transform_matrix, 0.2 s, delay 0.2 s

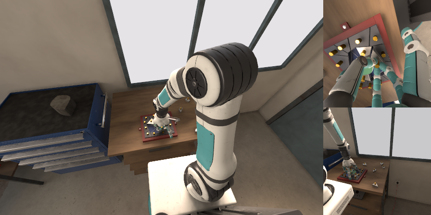R 410 113 79, -1 -1 -100, -25 97 -1, 6, tips 0 -11 146, 89 -29 145, 7 9 146, -7 9 146, -89 -29 145. Base. Camera 16 176 804, 61 -10 -79, -16 -99 0
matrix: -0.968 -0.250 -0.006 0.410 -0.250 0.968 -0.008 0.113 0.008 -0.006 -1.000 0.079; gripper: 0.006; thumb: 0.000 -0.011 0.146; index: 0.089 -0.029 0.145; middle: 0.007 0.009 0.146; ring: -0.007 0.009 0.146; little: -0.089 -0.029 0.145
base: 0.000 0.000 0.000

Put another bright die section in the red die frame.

matrix: -0.968 -0.250 -0.007 0.410 -0.250 0.968 0.000 0.113 0.006 0.002 -1.000 0.075; gripper: 0.000; thumb: 0.000 0.003 0.137; middle: -0.001 -0.001 0.138; ring: 0.001 -0.001 0.138; little: -0.090 -0.029 0.144
